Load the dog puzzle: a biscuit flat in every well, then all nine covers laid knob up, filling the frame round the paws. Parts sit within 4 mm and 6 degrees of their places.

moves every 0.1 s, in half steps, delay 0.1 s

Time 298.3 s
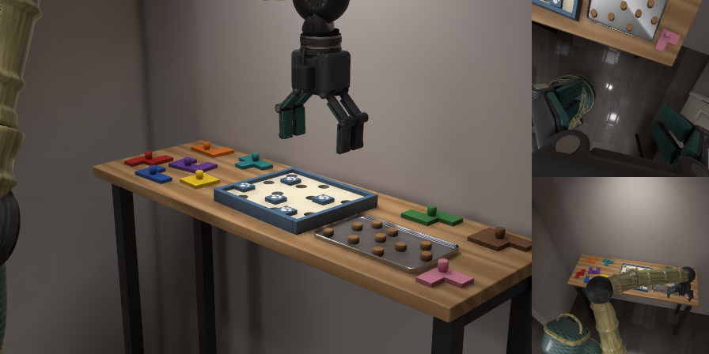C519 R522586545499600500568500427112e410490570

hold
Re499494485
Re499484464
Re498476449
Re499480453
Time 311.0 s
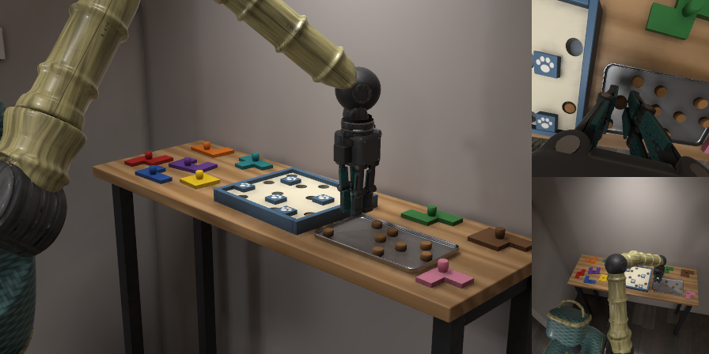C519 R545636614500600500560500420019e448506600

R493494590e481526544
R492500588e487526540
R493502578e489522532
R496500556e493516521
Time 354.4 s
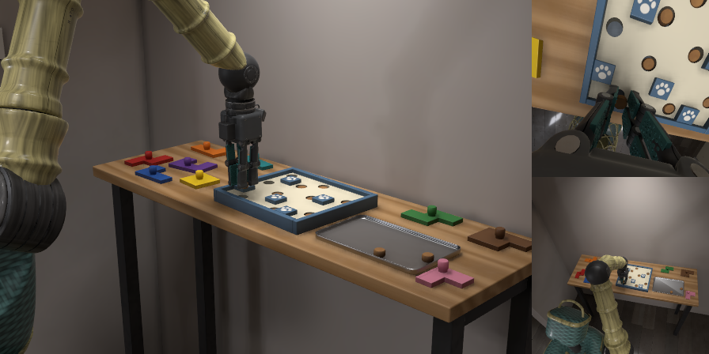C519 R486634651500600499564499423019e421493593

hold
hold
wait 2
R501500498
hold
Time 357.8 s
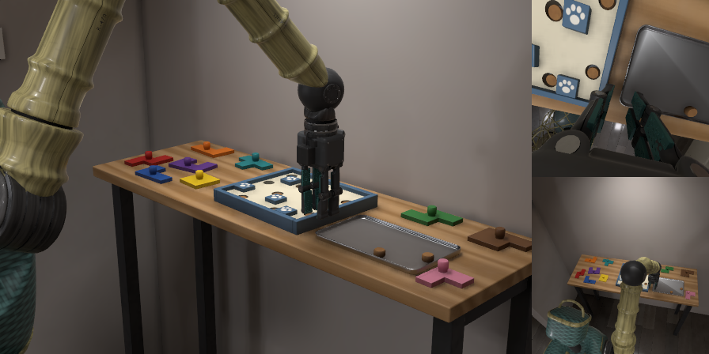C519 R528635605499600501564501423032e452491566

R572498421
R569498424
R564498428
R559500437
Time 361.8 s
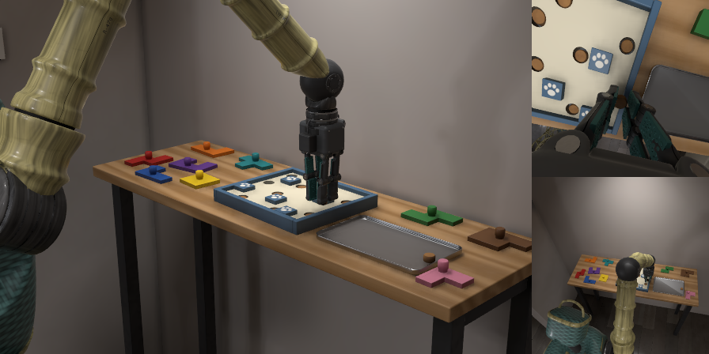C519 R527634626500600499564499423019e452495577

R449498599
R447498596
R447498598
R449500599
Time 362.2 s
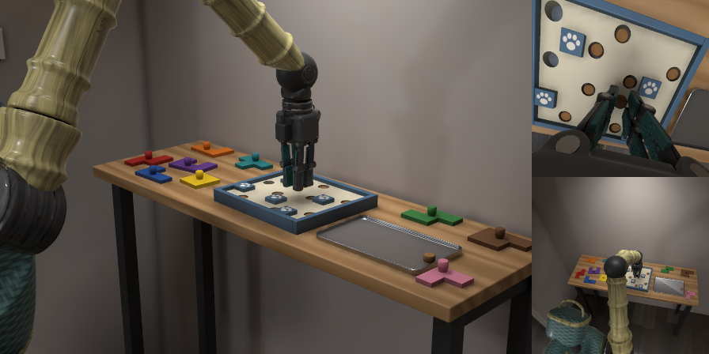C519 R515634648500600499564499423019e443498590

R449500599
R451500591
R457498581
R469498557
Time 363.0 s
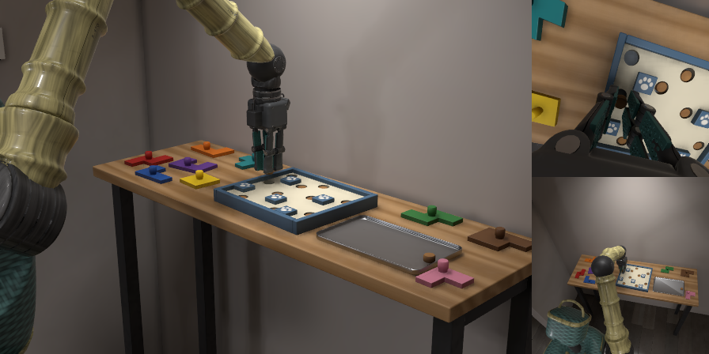C519 R501634676500600500564500423019e433504606

R500514500
R499528502
R501526503
R500514500
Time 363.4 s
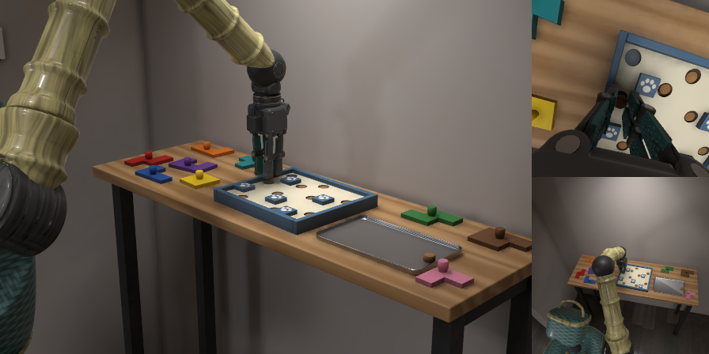C519 R501638676500600500564500423019e434505607

hold
R498502499500500500513
hold
hold
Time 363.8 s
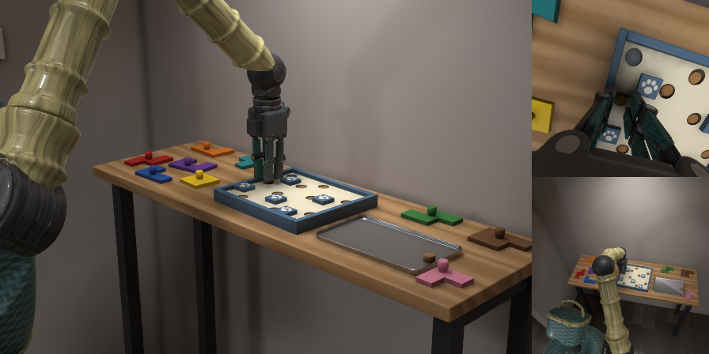C519 R501639676500600500564500423031e435506608

hold
R500498500
R501490498
R504482495
R512480483500506500500
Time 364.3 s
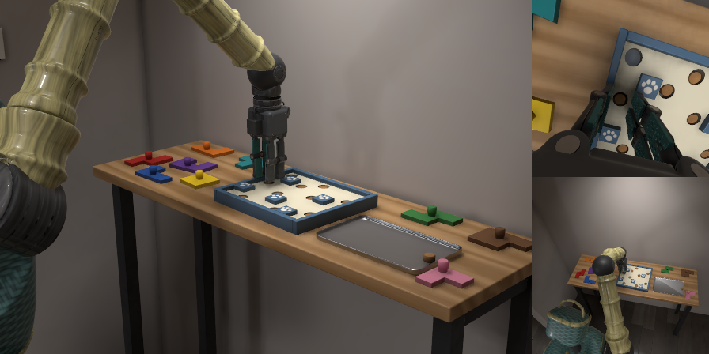C519 R501638676500600500564500423032e435506607

R524484466500512500500
R540490442500520500500e504488482
R552496424500526500500
R558498414500530500500
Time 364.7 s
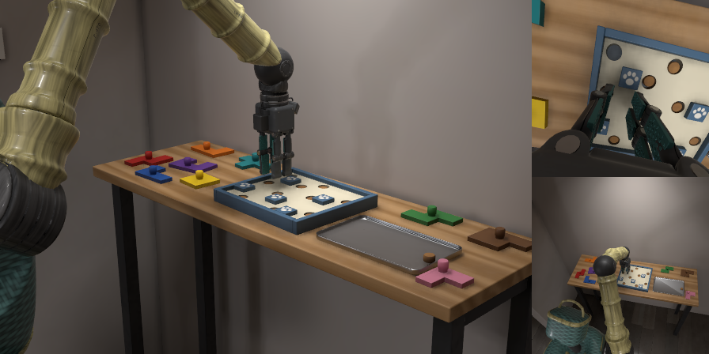C519 R506635668500600500557500418032e435503604

R563500409500532500500
R563500409500532500500
R562500409498532499500
R562500409498530499500
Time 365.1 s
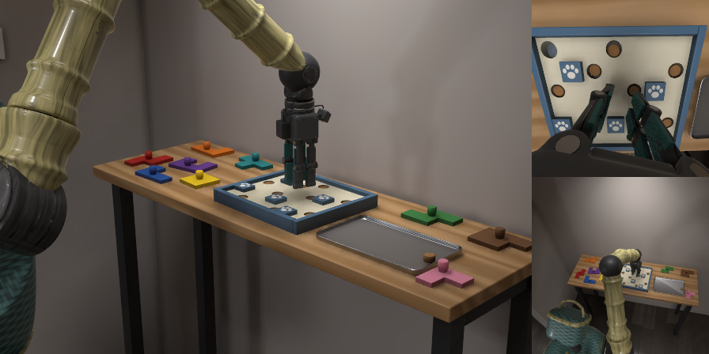C519 R520635649499600501536501407032e441501597

R563500409499530497500
R563500409498532499500
R561500411500532500500
R563500411500532500500
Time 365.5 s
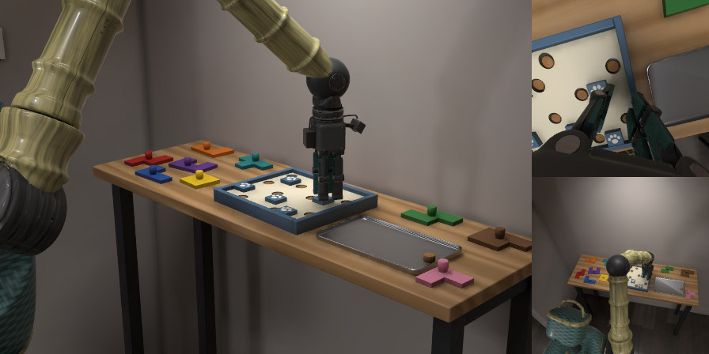C519 R533635629500600500513500401032e448500591

R564500407498532499500e533506483
R563498409498530499500e532508485
R560498412498530499500
R562500409499532497500
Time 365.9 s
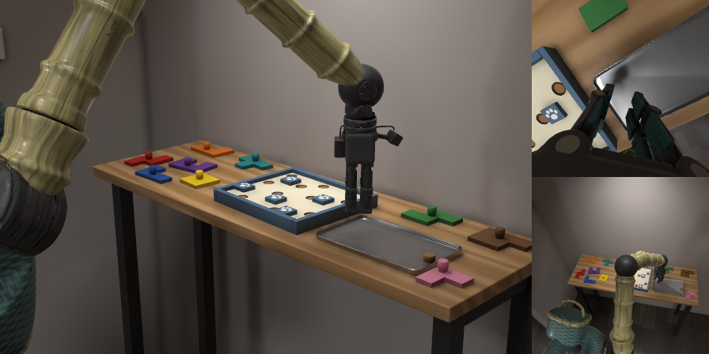C519 R547635609499600500490500401032e456501586

R563500411501532498500
R563498411500532500500
R562500409498532499500
R559502416498528499500
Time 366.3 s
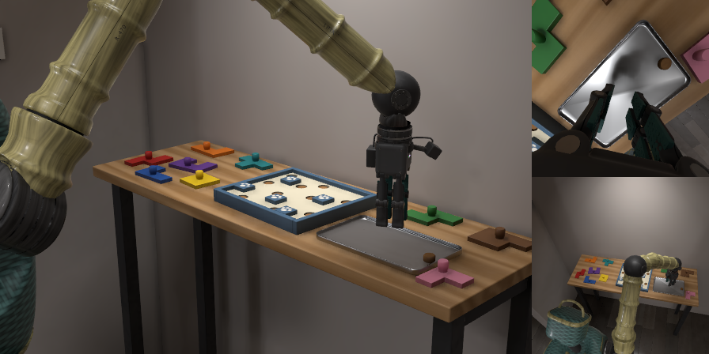C519 R561635589499600501466500406032e465503580

R551500428498524499500
R536498447501518498500
R521498467501512498500
R509498484498506499500
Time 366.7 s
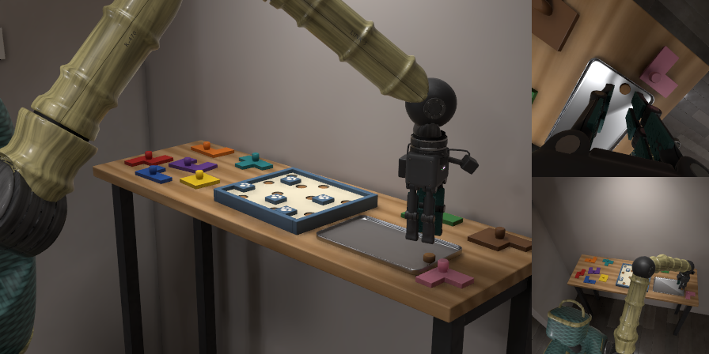C519 R572635573499600501449500414032e474506575

R501498498498502499500
R499500502
hold
R500504500
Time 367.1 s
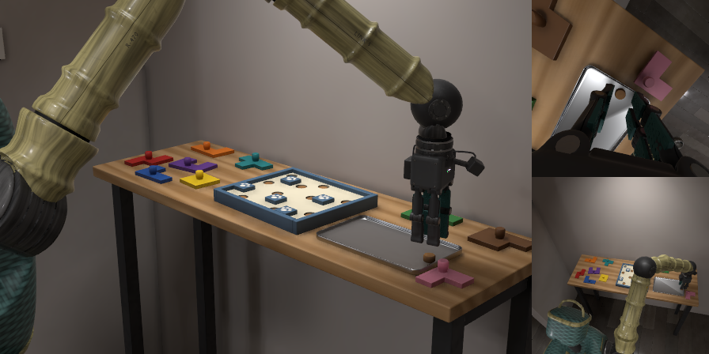C519 R573635571500600500447500415032e475507574

R499526502
R499548502
R499544502
R500524500
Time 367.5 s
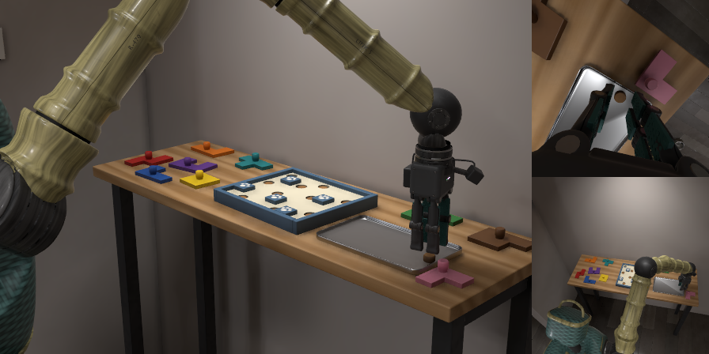C519 R573641572500600500447500415032e477509575

R497508501
hold
R500502500
R500502500500500500484
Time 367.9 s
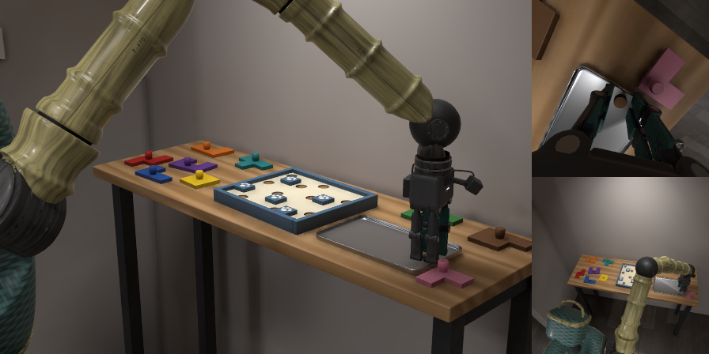C519 R573644572500600500447500415032e479511575

hold
hold
hold
R500500500500500500494
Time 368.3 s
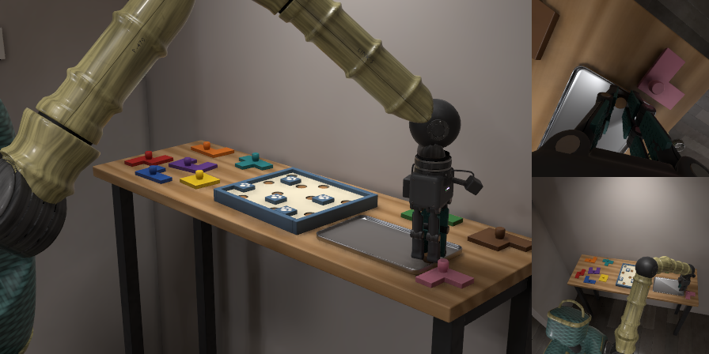C519 R573644572500600500447500415019e479511575

R500492500
R499482502
R496464505
R491454514
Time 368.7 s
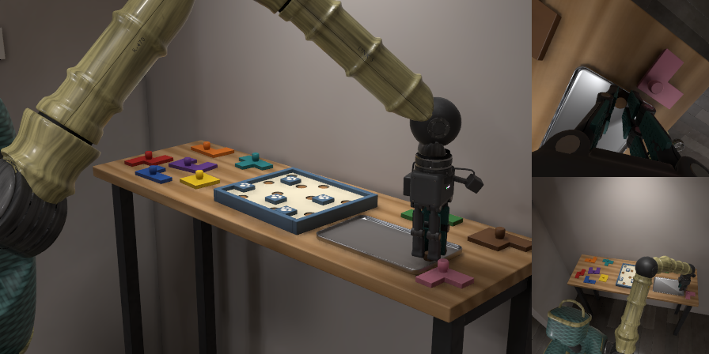C519 R573642572500600500447500415019e478510575

R481460534e467486523
R471474558e460490538
R459490579e458496545
R453496592e456498551
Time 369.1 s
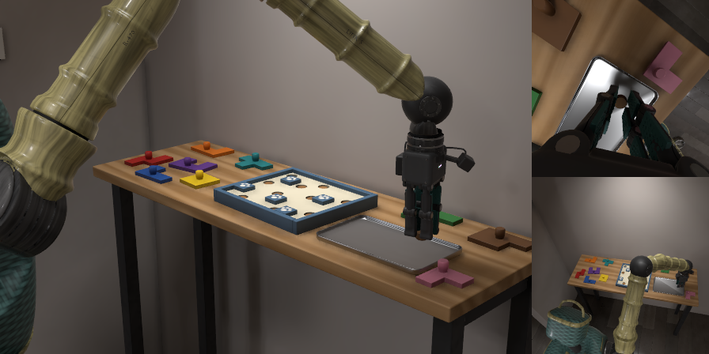C519 R570635579500600500447500415019e471507580

R450498595e453500552
R449498597e454500550
R451500598502500501500e454504550
R451500600
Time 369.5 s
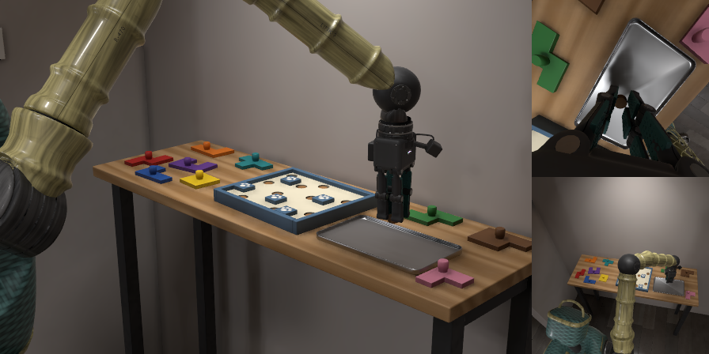C519 R559634599500600499447499415019e460507591

R449500597
R450498595
R449498597
R452500596
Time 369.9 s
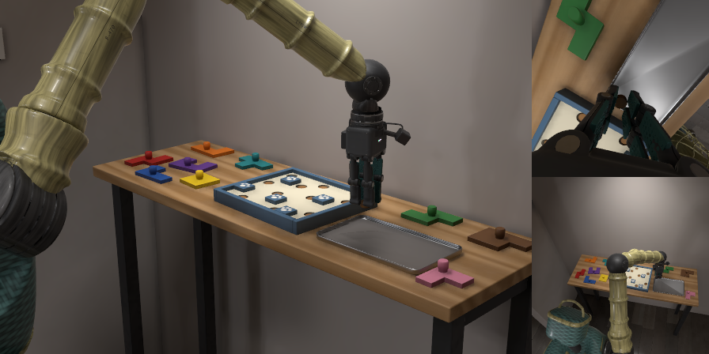C519 R548634621500600500447500415019e450508602

R451500598
R449500597e463508530
R449498597e477502513
R450498595e490496499
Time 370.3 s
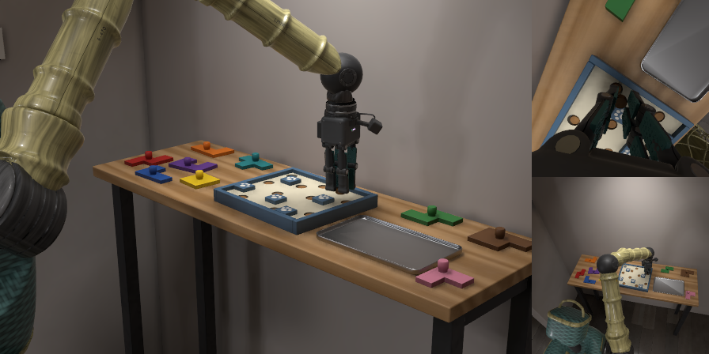C519 R538634642500600499447499415019e441511611

R452500596e497496497
R452498596e499500502
R450500595e503504503
R450500595e508506502
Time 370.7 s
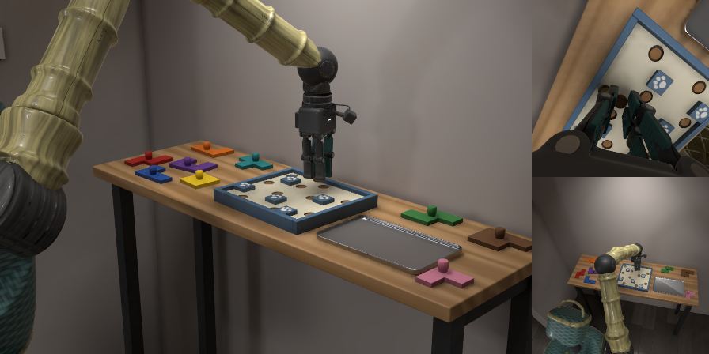C519 R527634663500600499447499415019e439511612

R456500589e506508506
R461498580e508510509
R471500558e513506500
R481500534e511504499
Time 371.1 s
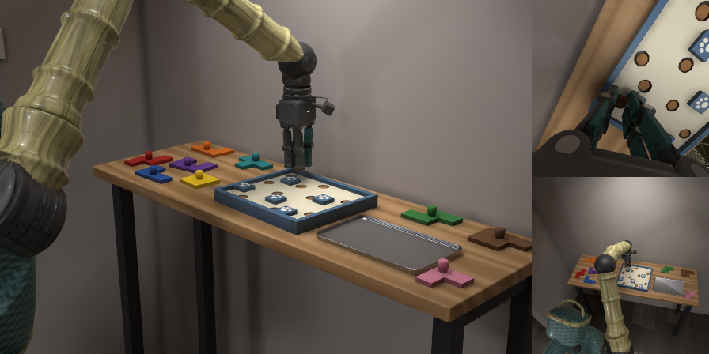C519 R517634682500600499447499415019e440513614

R491500514e504502499
Re501500498
hold
hold
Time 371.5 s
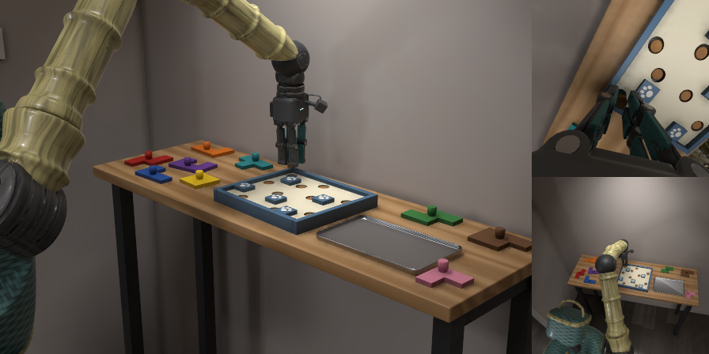C519 R515634687500600500447500415019e441514614

R500514500
R499528502
R499526502
R500514500
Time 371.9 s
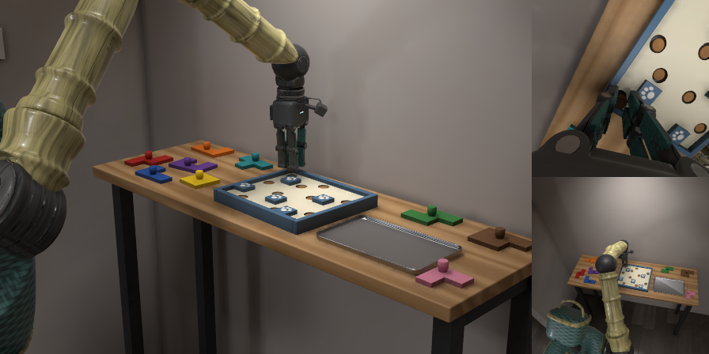C519 R515637687499600500447500415019e442515615

hold
R500502500501500498513
hold
R498500499500500500500
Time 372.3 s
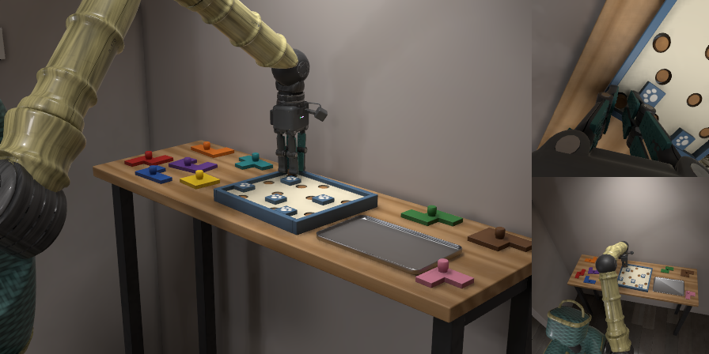C519 R515639687500600500447500415019e442516616

hold
R500498500
R499492502
R496482501
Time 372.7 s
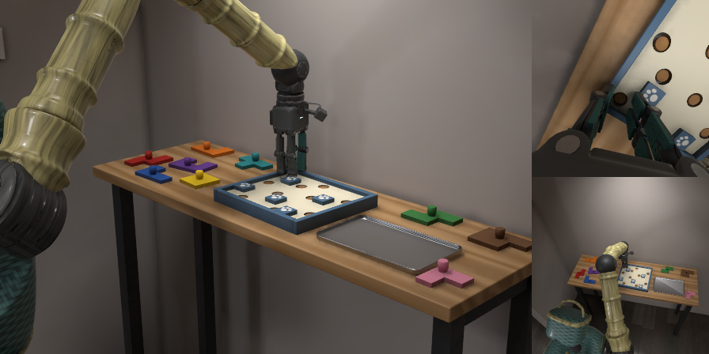C519 R515639687500600500447500415032e442516616

R480472502500498500500
R462466507
R435476512500496500500e478472478
R413490516500494500500e478470478
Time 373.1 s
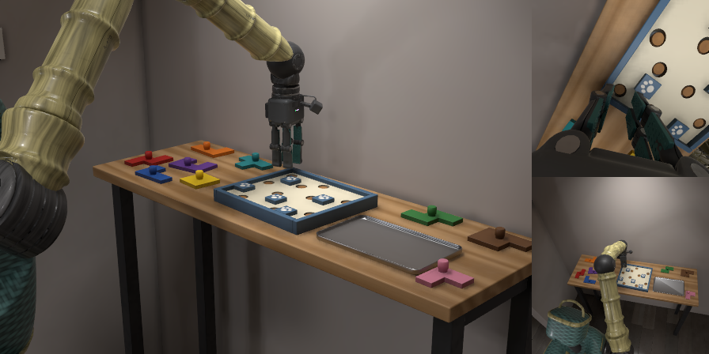C519 R511634688500600500447500415032e438513614

R402498516500492500500e476472477
R395500518500492500500e482476477
R393500519499492502500e482478479
R393498518499492502500e480480483
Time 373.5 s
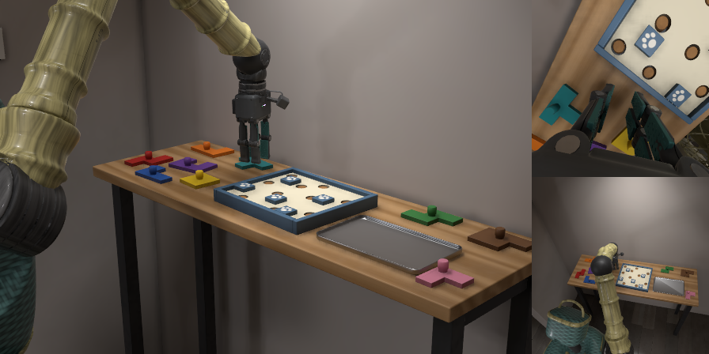C519 R490633692501600500452500412032e433507609

R393500518499494502500e484484484
R393500518499494502500e492488485
R395500518499492502500e486490491
R394500520500492500500e488492492
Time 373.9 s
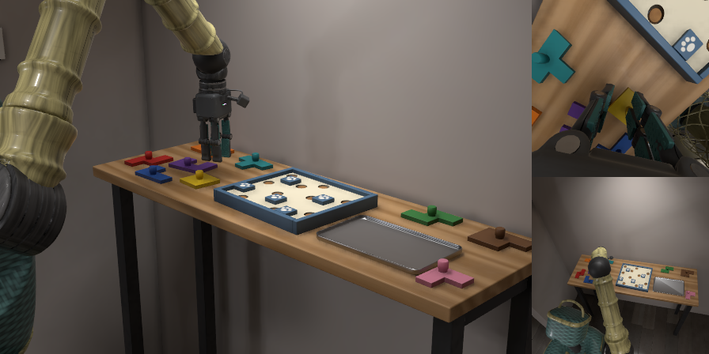C519 R467633695500600500457500410032e428503606

R393500519500492500500e498494493
R395500518501492503500e494496498
R404500517501494503500e496500501
R413502514499494502500e499502504
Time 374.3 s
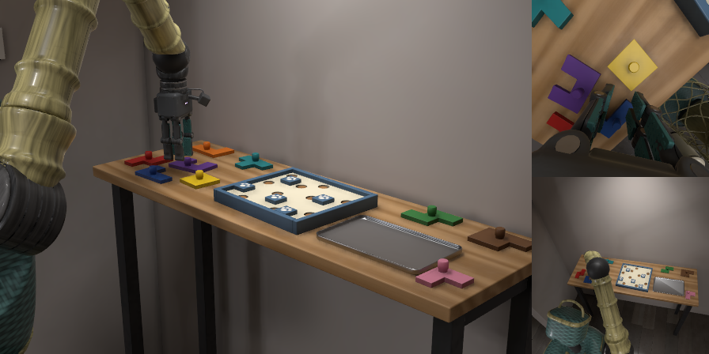C519 R444633700501600500463500407032e425501605

R440502510e496502505
R462500507e492500504
R482500503
hold
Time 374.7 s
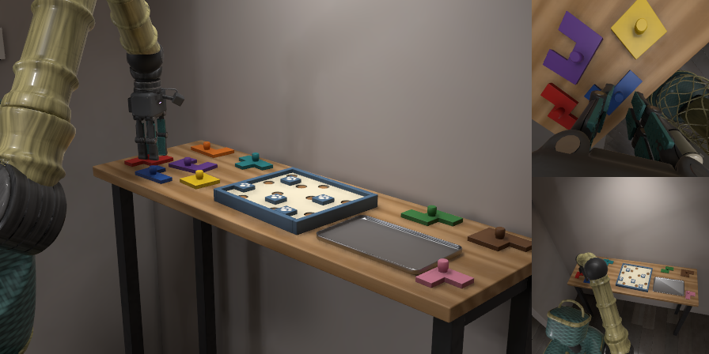C519 R430633702500600500465500406032e423502606

hold
R503528503
R505552504500498500500
R503550503e514522521
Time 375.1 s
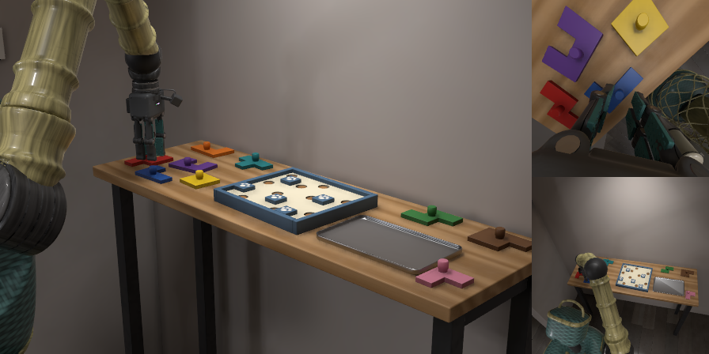C519 R429635702500600500465500406032e424503607

R502528501e520514511
R501512498e520508502
R498506499502500501480e519504500
Re513502500
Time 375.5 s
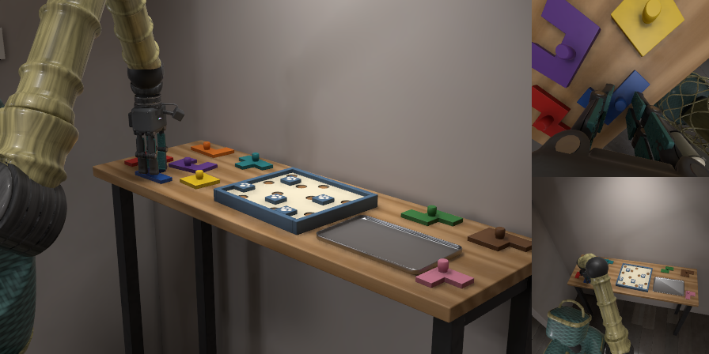C519 R430642703500600500466500406032e427506611

hold
hold
R500498500
R500490500500500500495
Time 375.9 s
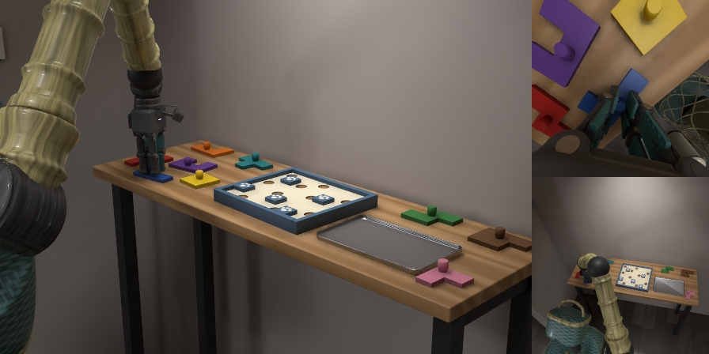C519 R430643703500600500466500406016e429507611

R500478500
R505458497500496500500
R515446494498488499500e517482468
R533446488498472499500e545484460
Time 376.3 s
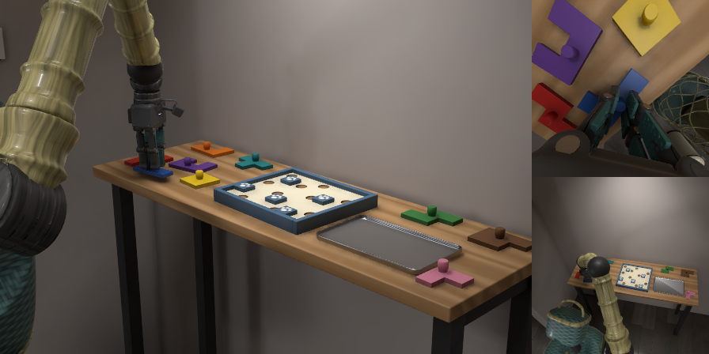C519 R430638703500600500467500406015e429505608

R552456481500456500500e569490457
R569474476500442500500e590500456
R579490471498432499500e602514458
R585498471498426499500e607522457
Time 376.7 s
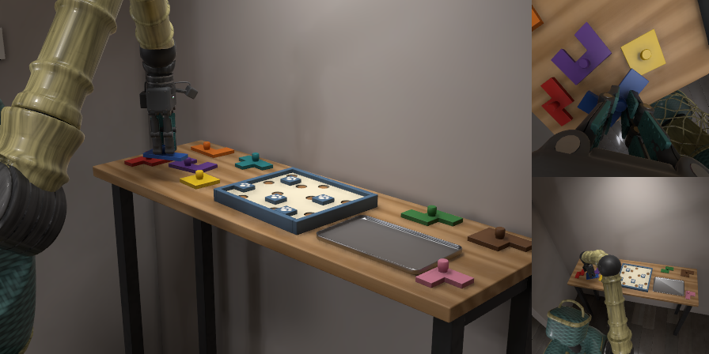C519 R441629699500600500497500400015e442502599

R585500471498426499500e603526456
R583500471498426499500e602530453
R583500471500426500500e596534451
R584500469500426500500e592538450
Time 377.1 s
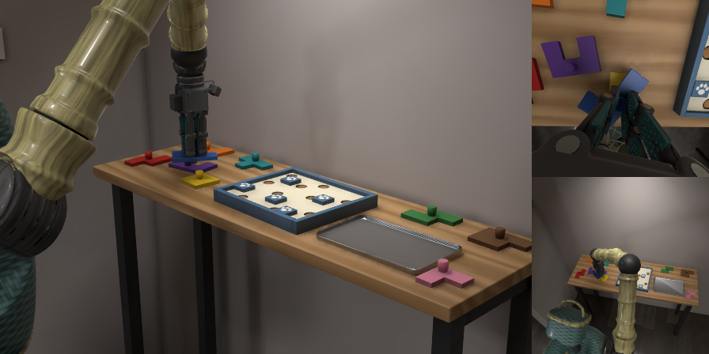C519 R459628692500600500551500414015e465508589

R583500471498428499500e586540450
R583500471498428499500e581544451
R585500471499426497500e578546448
R586500469501426498500
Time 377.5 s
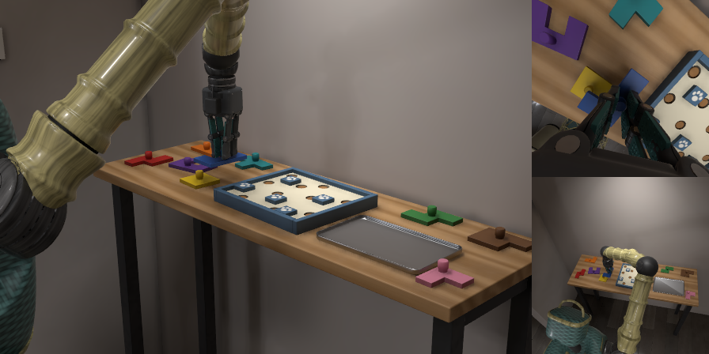C519 R478628686499600500589500454015e485517578

R583498471500426500500
R583498472498426499500
R583500471498426499500e557550454
R583500471498426499500e554550452
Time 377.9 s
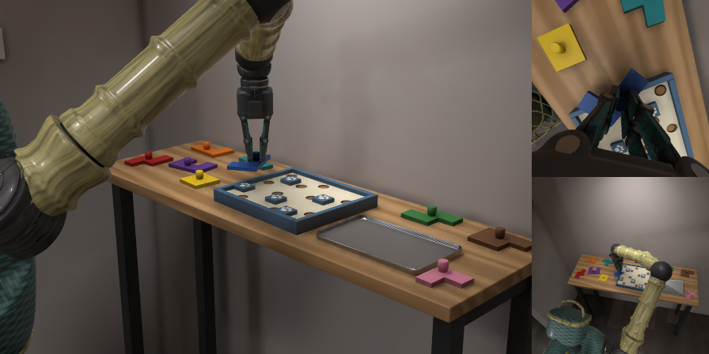C519 R497628679500600500600500508015e499527566

R586500469500426500500e548548455
R583500472500428500500e541546459
R581500472501428498500e536544461
R576500472499430497500e530540466
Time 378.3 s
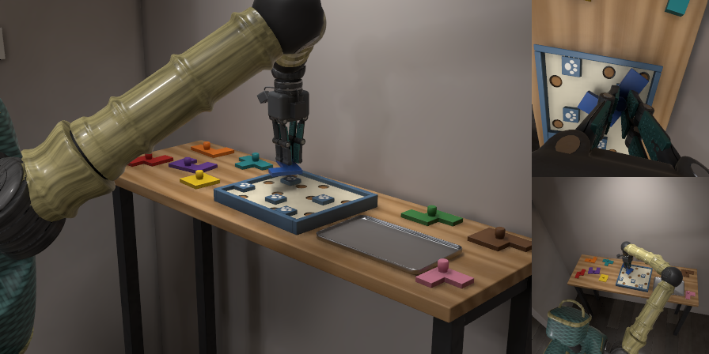C519 R515628672499600500580501560015e510538556

R569498476499438497500e526534473
R550500483500456500500
R530500491500472500500
R514498496501486498500
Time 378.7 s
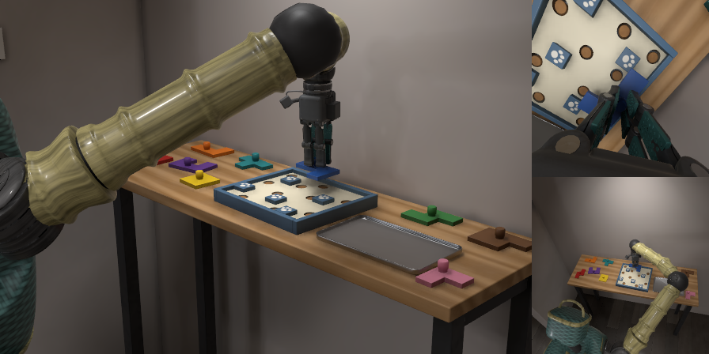C519 R530629667499600500547500588015e516546550

hold
hold
hold
hold
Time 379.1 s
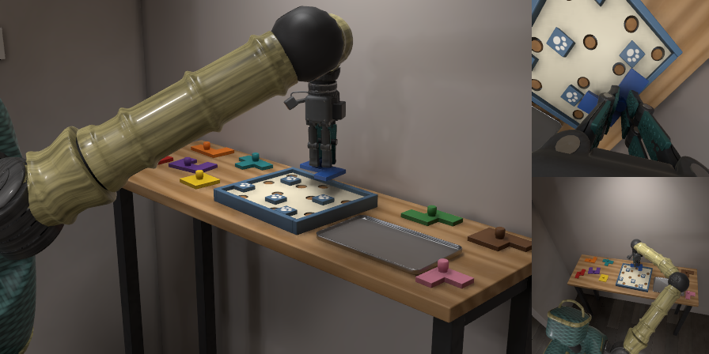C519 R532628666500600501541499591015e516546549

hold
R496498501
hold
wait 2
R502498501500506500500
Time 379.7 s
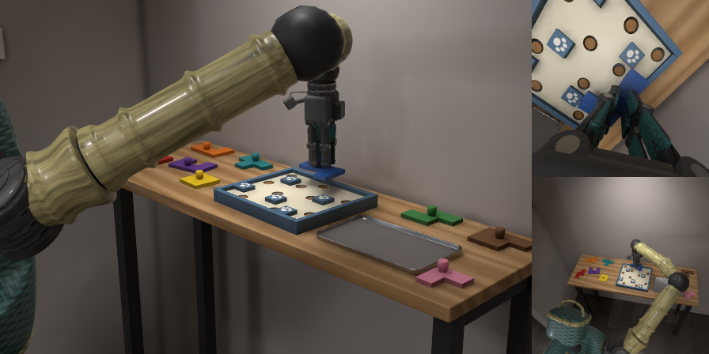C519 R531628666500600501541499591015e516546549

R504496501500512500500
R504494501500514500500
R504494499500514500500
hold
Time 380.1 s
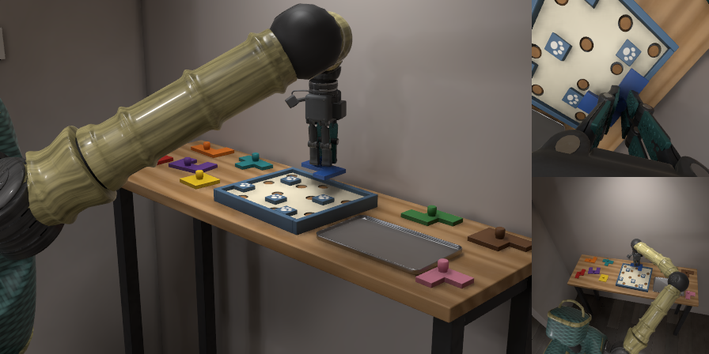C519 R532628667500600500549500587015e516546549

hold
hold
R497516501
R497532501
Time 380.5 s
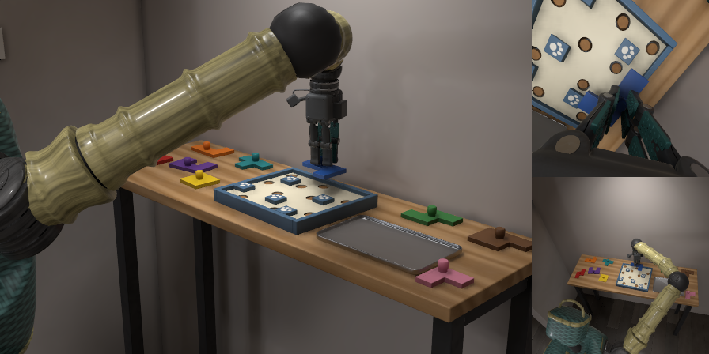C519 R533628667500600501551500586015e516545549

R500534500
R501524498500502500500
R500516500e506512502
R499514502
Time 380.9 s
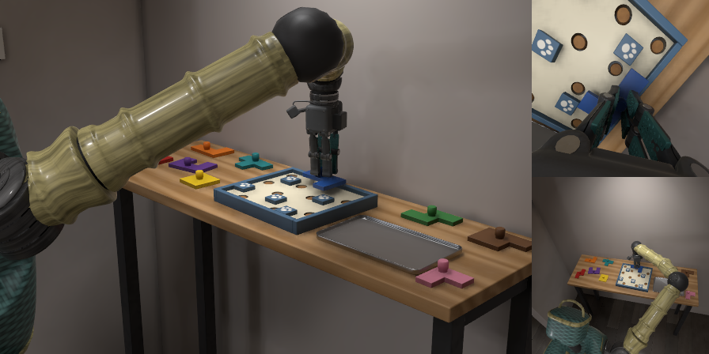C519 R533634666500600500551500586015e516547550

R499516502
R500514500
R500514500
hold
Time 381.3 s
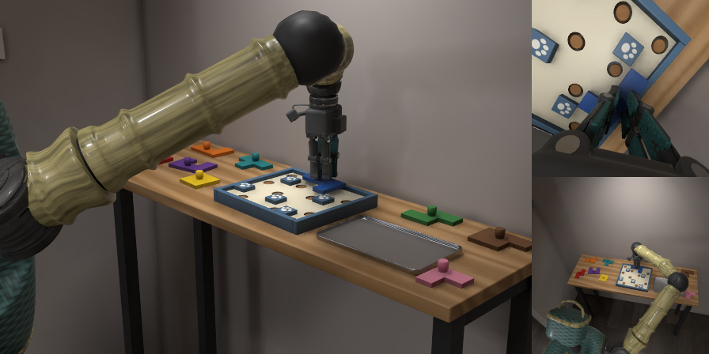C519 R532636666500600501551499586015e517548550

hold
hold
R499498502501500498512
hold
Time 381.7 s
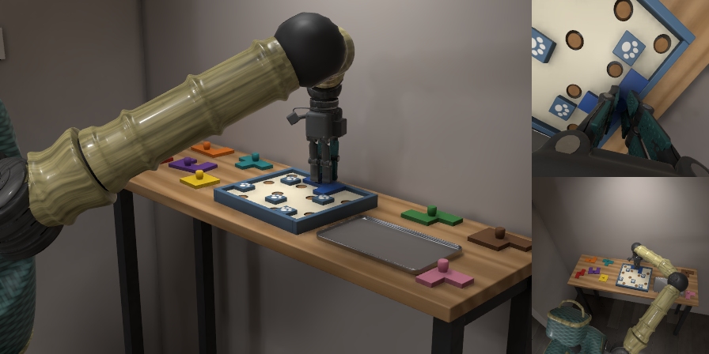C519 R533638666500600500551500586016e517549551

hold
R500498500
hold
R500490500
R498480499
